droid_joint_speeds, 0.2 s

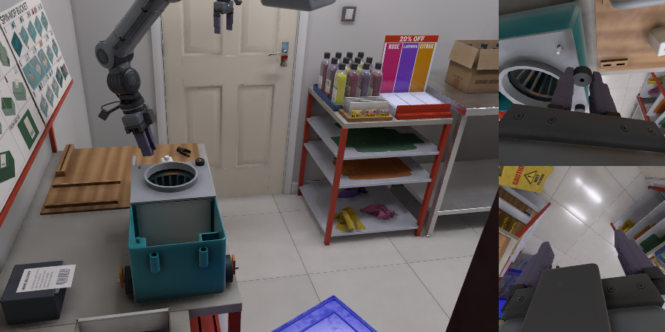R joints 101 49 -118 95 -70 6 136, 502 -329 389, 0 0 -100, 0 -100 0, 94. L joints 34 87 -79 92 -58 3 -65, 201 566 222, -24 -10 -96, 37 -93 0, 26. Torso joints 755. Base. Camera -586 1430 795, 41 -78 -48, -88 -48 4

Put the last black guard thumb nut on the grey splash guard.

[0.00, 0.00, 0.00, 0.00, 0.00, 0.00, 0.00, 0.00, -0.04, 0.06, 0.02, -0.09, 0.10, 0.23, 0.49, 0.84, 0.000, 0.000, 0.000, 0.00]
